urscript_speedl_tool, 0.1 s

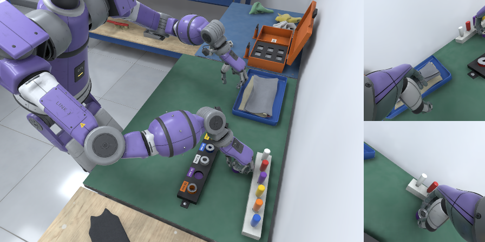R 181 709 458, 0 100 0, 92 0 -39, 23, tips 15 29 124, 23 68 125, 6 67 125, -10 43 56. L 205 648 822, 0 100 0, -92 0 39, 42, tips 15 -19 124, 23 -76 126, 6 -75 125, -10 -40 66. Base. Camera 731, 0 73 68, 100 0 0

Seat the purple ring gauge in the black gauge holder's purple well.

speedl(in_tool([0.000, 0.000, -0.018, 0.00, 0.00, 0.00]), a=5) # right
rq_move(233) # right
set_thumb([0.000, 0.000, 0.000]) # right
set_index([0.000, 0.000, 0.000]) # right
set_middle([0.000, 0.000, 0.000]) # right
set_ring([0.000, 0.000, 0.000]) # right
speedl(in_tool([0.000, 0.000, 0.000, 0.00, 0.00, 0.00]), a=5) # left
rq_move(145) # left
set_thumb([0.000, 0.000, 0.000]) # left
set_index([0.000, 0.000, 0.000]) # left
set_middle([0.000, 0.000, 0.000]) # left
set_ring([0.000, 0.000, 0.000]) # left
set_base([0.000, 0.000, 0.00])
